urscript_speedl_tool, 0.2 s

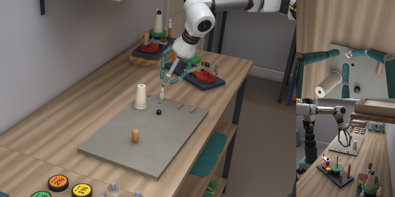R 103 653 1360, -31 91 27, 60 40 -69, 30, tips 0 -21 200, 19 11 199, -18 10 199. Base. Camera 746, 3 47 88, 100 -6 0

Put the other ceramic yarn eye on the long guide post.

speedl(in_tool([-0.003, 0.004, 0.001, 0.01, 0.01, 0.00]), a=5)
rq_move(212)
set_thumb([0.000, 0.000, 0.000])
set_index([0.000, 0.000, 0.000])
set_middle([0.000, 0.000, 0.000])
set_base([0.000, 0.000, 0.00])
